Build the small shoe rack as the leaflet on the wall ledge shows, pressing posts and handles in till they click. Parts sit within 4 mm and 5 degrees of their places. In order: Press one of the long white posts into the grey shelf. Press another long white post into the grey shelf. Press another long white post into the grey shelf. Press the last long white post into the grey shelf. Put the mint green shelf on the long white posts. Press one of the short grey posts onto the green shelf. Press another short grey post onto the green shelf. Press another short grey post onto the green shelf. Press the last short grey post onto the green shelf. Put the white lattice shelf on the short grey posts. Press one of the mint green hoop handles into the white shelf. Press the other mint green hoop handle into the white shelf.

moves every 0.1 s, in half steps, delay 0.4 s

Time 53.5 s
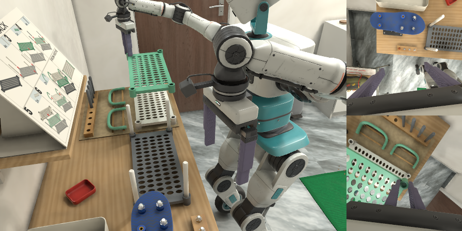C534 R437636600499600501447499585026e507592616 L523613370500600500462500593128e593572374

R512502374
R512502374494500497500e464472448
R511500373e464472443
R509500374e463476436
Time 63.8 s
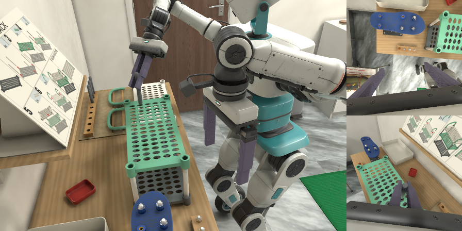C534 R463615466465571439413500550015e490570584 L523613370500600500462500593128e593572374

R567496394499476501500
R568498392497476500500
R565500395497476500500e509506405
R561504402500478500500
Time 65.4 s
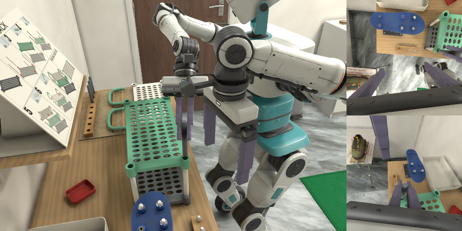C534 R501623404493571430401500511015e491571524 L523612370500600500462500593128e593572374

R500528500
R500524500
R501526501
R500532500
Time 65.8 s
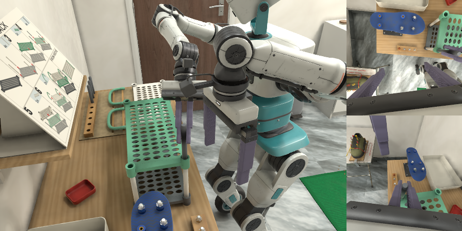C534 R501627404493571430401500511015e490572525 L523613370500600500462500593128e593572374

hold
hold
R500536500
R500540500
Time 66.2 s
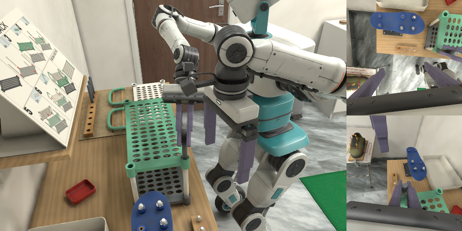C534 R501629404492570429401500511015e489573525 L523612371500600500462500593128e593572374

R500542500
R500544500
hold
hold
R500524500
R501506501504500499521
R501502501
R501500501
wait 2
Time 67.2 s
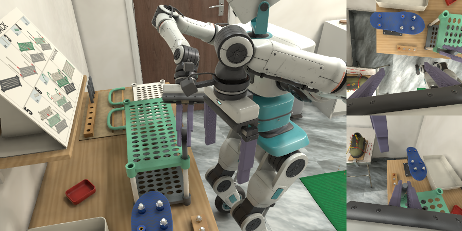C534 R501629404492570429401500511015e489573525 L523612371500600500462500593128e593572374

hold
R502484523e500480523
R503466550
R502452571
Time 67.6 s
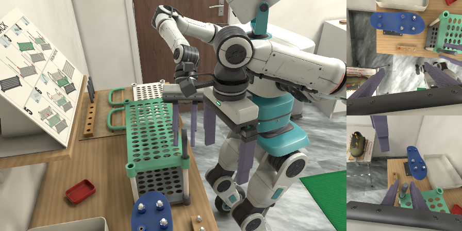C534 R501629404493571430401500510036e489573525 L523612370500600500462500593128e593572374

R499450585500502500500
R474464594500510500500
R449484600501518499500
R430500601501524499500e498494596
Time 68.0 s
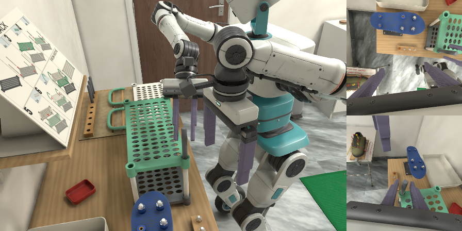C534 R501625410492571430401500510036e489569530 L523612370500600500462500593128e593572374

R423508599501526499500e503498592
R422510598503526500500
R422510598501526501500
R422510598500526500500
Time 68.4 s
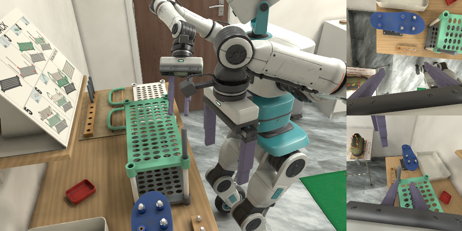C534 R496617430487570430402500518036e487565550 L523612370500600500462500593128e593572374

R423510596501526499500e514520581
R425510598503526500500e520518575
R425508598503526500500e521524574
R423510599503526500500e521530571
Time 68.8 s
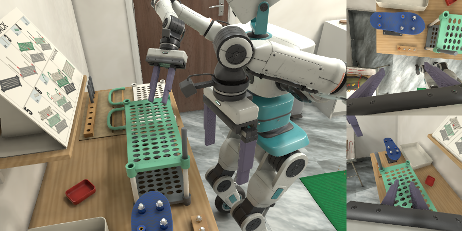C534 R481619449476570433406500534036e487567571 L523612370500600500462500593128e593572374

R423510599500526500500e524532565
R423512599500526500500e526532558
R425516598501526501496e526534556
R426522596501526501500e523536547
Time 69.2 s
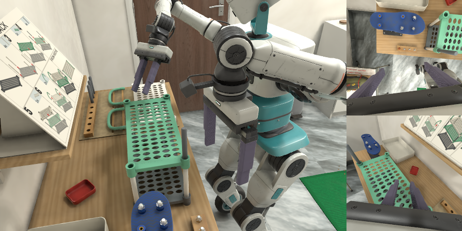C534 R462621473462571440416500554036e491572588 L523613370500600500462500593128e593572374

R428528598501526499500e523534541
R428532598501526499500
R429536596501526501500
R432542596501528501500
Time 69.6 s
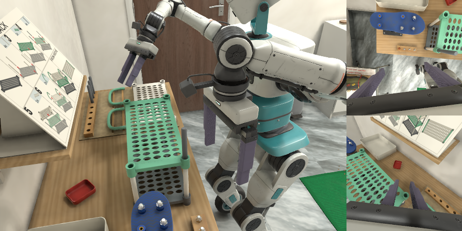C534 R445624495451570449428500569036e497580602 L523613370500600500462500593128e593572374

R436546595500528500500
R436550592500526500500e515522519
R436554592501526501500
R436552592501526501500
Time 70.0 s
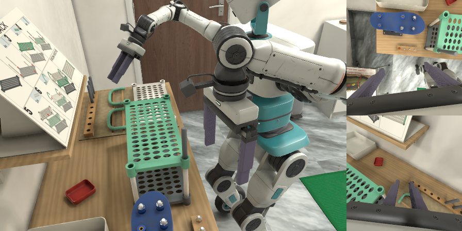C534 R429631517442571459443500582032e502588611 L523613370500600500462500593128e593572374

R439554592500526500500
R439554592500526500500
R439554592501526501500
R442552590501524501500
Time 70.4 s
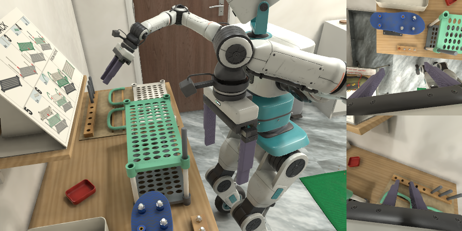C534 R415642537435571472461500592032e505594615 L523612370500600500462500593128e593572374

R448546581500522500500
R459534562500518500500
R474522539501512501500
R487510518
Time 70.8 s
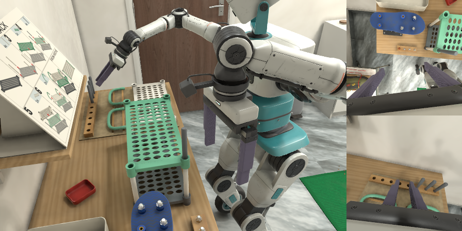C534 R401654558431571485479500598032e505598616 L523613370500600500462500593128e594572374

hold
hold
R501500499
hold
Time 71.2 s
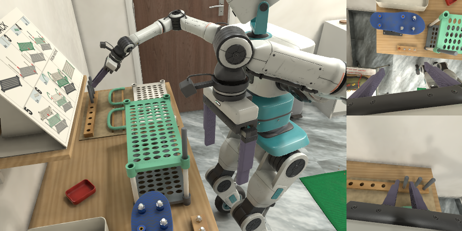C534 R392662571430571494492500600032e502599614 L523613370500600500462500593128e594572374

hold
R482518498
R462536498
R455546499
R458542499
R465534498
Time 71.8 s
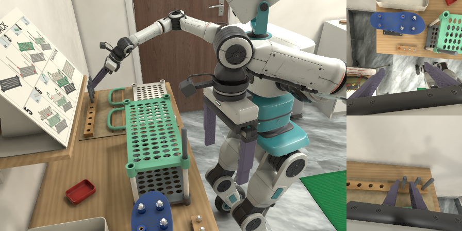C534 R391663573429571495493500600032e502599614 L523613370500600500462500593128e593572374

R475524497
R487512498
R496504501
hold
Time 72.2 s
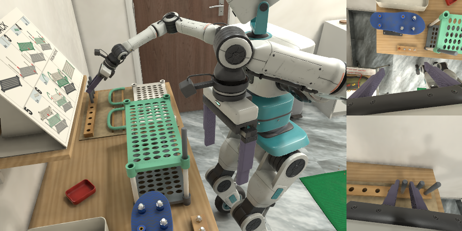C534 R384670572430571495493500600032e495601606 L523613370500600500462500593128e593572374

R500500500500500500468
hold
hold
hold
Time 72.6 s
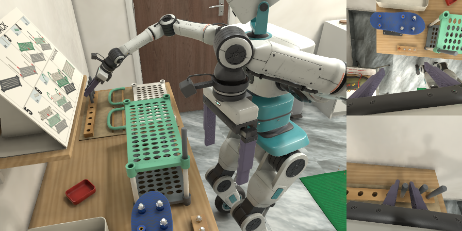C534 R379675572430571495493500600032e492602603 L523613370500600500462500593128e593572374

hold
hold
hold
hold
R500470500
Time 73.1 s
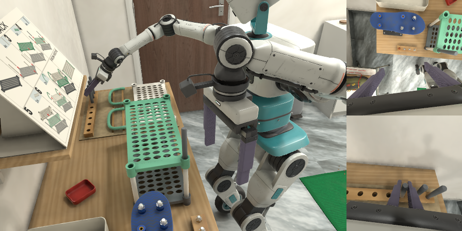C534 R379675572430571495493500600015e492602603 L523613370500600500462500593128e593572374

R501440499e508478509
R511424492e513472513
R522420482500496500500e518476519
R542420460500488500500e531478529
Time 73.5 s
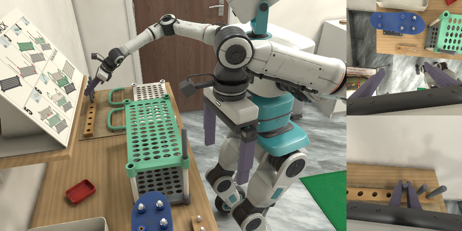C534 R379675572430571495493500600015e492602603 L523613370500600500462500593128e593572374

R562424440499484499500
R572426430499482499500
R575430428500480500500
R575430428500480500500
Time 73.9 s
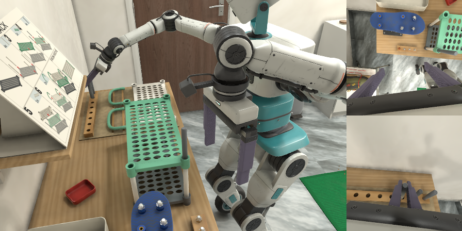C534 R381659570429571494492500600015e495597606 L523613370500600500462500593128e593572374

R573428429499482499500
R573430426499482499500
R572432422501480499500e503476497
R569438413501480499500e495468489
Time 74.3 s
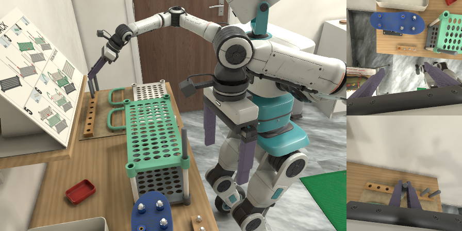C534 R396643556431570485478500598015e502594613 L523613370500600500462500593128e593572374

R565446406499480499500e486464477
R560460398499478499500
R553468391500478500500
R544478385500480500500
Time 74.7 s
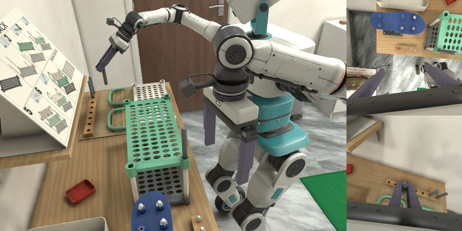C534 R413627540433570475465500594015e504591614 L523613370500600500462500593128e593572374

R537488380499480499500e466456439
R533494379499480499500
R532496377499482501500
R532498377499482501500
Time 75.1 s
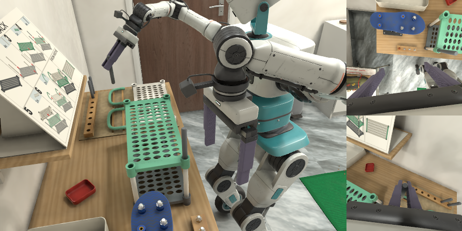C534 R426617518438571465451500587015e500583607 L523613370500600500462500593128e593572374

R530498379500480500500e472474416
R530496379499480499500e476476412
R532498380499482501500e479482412
R533496379499482501500e483488408
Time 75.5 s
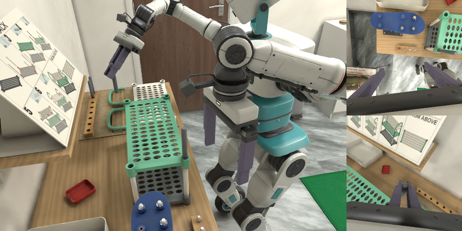C534 R434615491444571457439500579015e492575592 L523613370500600500462500593128e593572374

R532496377499480501500e487494406
R530496379499480501500e492500405
R532498380497482500500e496506404
R532496380497482500500e503510402
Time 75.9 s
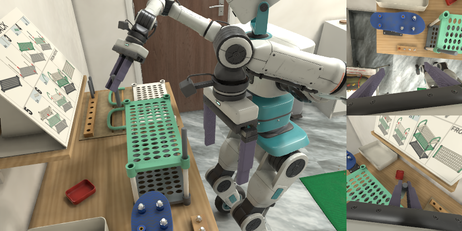C534 R441615464451571450428500570015e486570572 L523612370500600500462500593128e593572374

R530496382499482501500
R530500385499480501500
R529504389499482501500
R523514408499488501500
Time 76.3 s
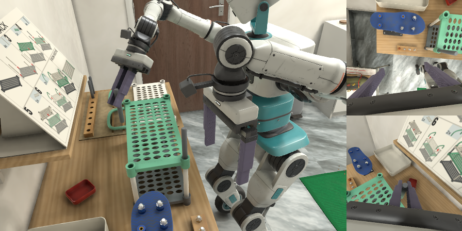C534 R448615437459571443419500559015e484569550 L523613370500600500462500593128e593572374

R515524430499494501500
R509532449
R508536465
R505524482
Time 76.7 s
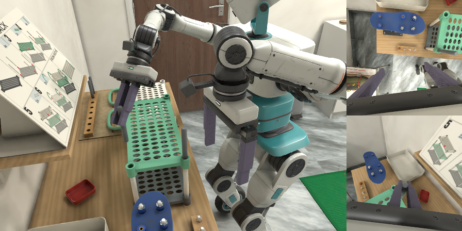C534 R455615411468571438411500546015e488574527 L523613370500600500462500593128e593572374

hold
R499500501
hold
R500502500
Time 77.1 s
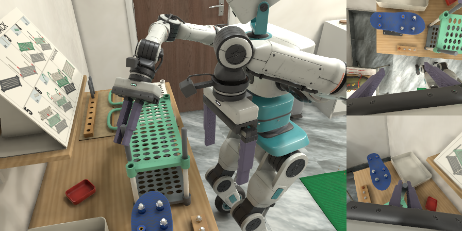C534 R459622399469571436410500544015e491580515 L523613370500600500462500593128e593572374

R500512503
R500524506
R499530504
R499532501
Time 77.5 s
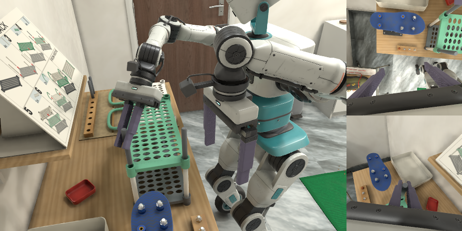C534 R459623398469571436410500544015e491580515 L523613370500600500462500593128e593572374

R500530500
R503528500
R503536500
R500540500
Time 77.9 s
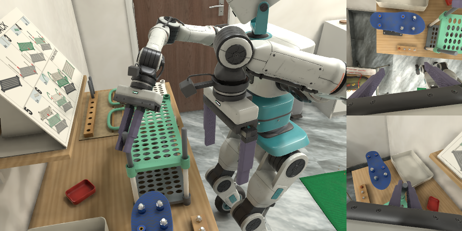C534 R458627399469571436410500544015e490581516 L523613370500600500462500593128e593572374

R500542500
hold
hold
R500522500
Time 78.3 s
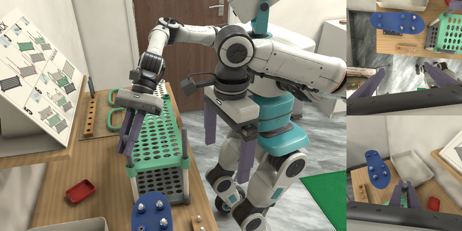C534 R459629399468570436410500544015e490582516 L524612370500600500462500593128e593572374

R500506500504500499521
R501502501
R501500501
hold
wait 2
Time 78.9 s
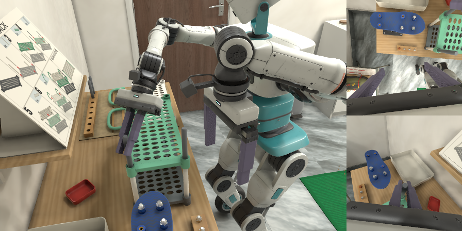C534 R458629399469570436410500544015e490582516 L523613370500600500462500593128e593572374

hold
hold
R511484520
R522466546
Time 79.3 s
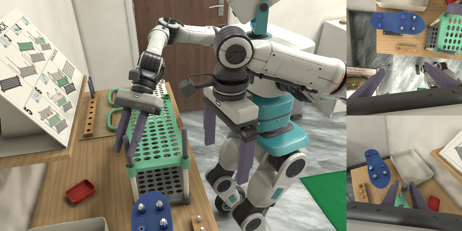C534 R459629399469571437410500544036e490582516 L523612370500600500462500593128e593572374

R526450567
R526448581e489448583
R508464598501508499500
R485486611501516499500
R470500618500520497500
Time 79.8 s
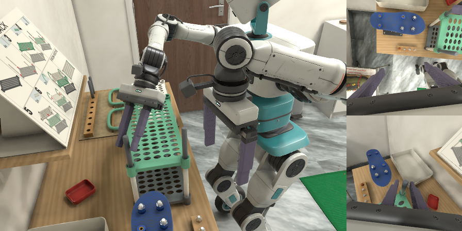C534 R461625403468571437410499544036e488578521 L523613370500600500462500593128e593572374

R463508620501520499500
R460512620501520499500e501492596
R458512618501522499500
R458510618501522499500
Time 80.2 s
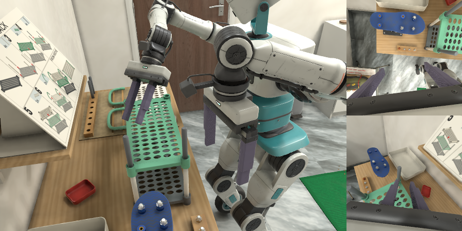C534 R463617424465570438413499549036e486569541 L523613370500600500462500593128e593572374

R460512620501520499500
R460512620501522499500e518514591
R460510617501522501500e524514585
R460512617503522500500e526522581
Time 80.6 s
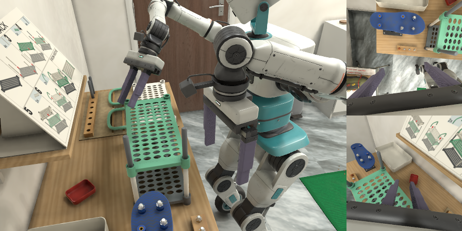C534 R454619450456570444422500562036e486567563 L523612370500600500462500593128e593572374

R460514617501520499500e528530578
R457518614501520499500e528536573
R454522614501522501496e530538568
R451528611501522501500e532540561
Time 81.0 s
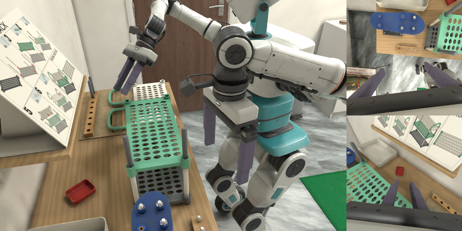C534 R445621477447570452433500574036e489571584 L523613370500600500462500593128e593572374

R450532609501522499500e530542554
R447536607501522499500e528542546
R445540604500522500500e526540539
R442546601500522500500e523540533
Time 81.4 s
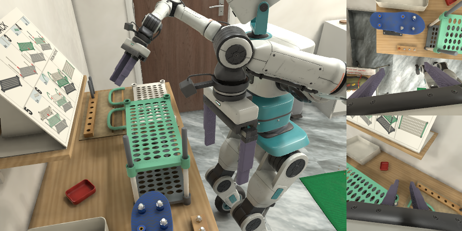C534 R436625502441570461445500584036e496579601 L523612370500600500462500593128e593572374

R442548598501522501500e519530523
R442550598501522501500
R442546598500520500500
R443548599500520500500
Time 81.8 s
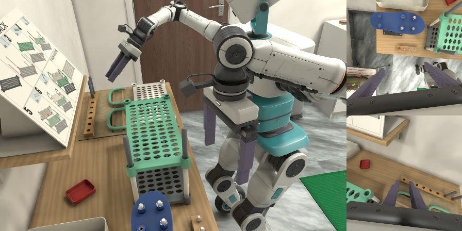C534 R424633526435571471460501591032e502589612 L523612370500600500462500593128e593572374

R443548597501522501500
R443550597500522500500
R443548597500520500500
R446546594501520501500
